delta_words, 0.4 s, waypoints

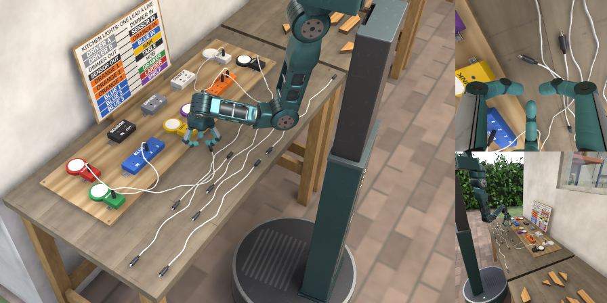R -81 1283 1306, 0 100 0, 13 0 -99, 28, tips 0 -23 137, 20 11 137, -19 11 136. Base. Camera 1346, 1 71 70, 100 -1 0

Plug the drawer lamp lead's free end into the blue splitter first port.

R right 22 down 34 away 27 ccw 28 open 3t500498500i501501500m498501500 B500500500
